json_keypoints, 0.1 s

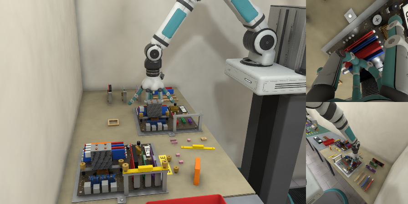R 549 -8 844, 0 0 -100, 3 100 0, 0, tips 0 -5 132, 103 -34 137, 7 5 132, -6 5 132, -103 -33 138. Base. Camera 761 1121 1332, -17 -91 -38, -98 18 1
{"arm": {"points": [549.0, -8.2, 964.2, 549.0, -18.0, 844.2, 549.5, 2.0, 844.3], "thumb": [0.0, -5.5, 131.7], "index": [103.1, -33.6, 137.5], "middle": [7.0, 4.5, 132.1], "ring": [-6.1, 5.0, 132.2], "little": [-102.8, -33.3, 137.9]}, "base": [0.0, 0.0, 0.000]}

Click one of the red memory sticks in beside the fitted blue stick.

{"arm": {"points": [547.9, -8.0, 953.1, 547.6, -17.9, 833.1, 548.1, 2.0, 833.1], "thumb": [0.0, -3.2, 131.3], "index": [103.1, -33.6, 136.5], "middle": [2.3, 3.3, 131.1], "ring": [-2.6, 3.7, 131.2], "little": [-106.0, -34.1, 135.2]}, "base": [0.0, -0.1, 0.000]}
